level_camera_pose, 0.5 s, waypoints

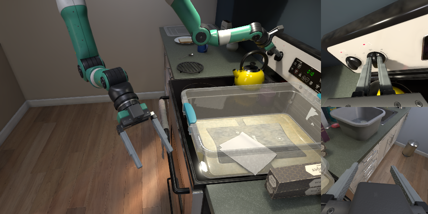R -29 411 387, 46 54 -71, -84 0 -54, 80. L 594 417 1087, 74 57 37, 18 36 -92, 13. Base. Camera 1522, -2 56 83, 100 3 0
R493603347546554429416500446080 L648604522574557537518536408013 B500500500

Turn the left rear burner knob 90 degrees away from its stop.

L648606520576545547502571429000
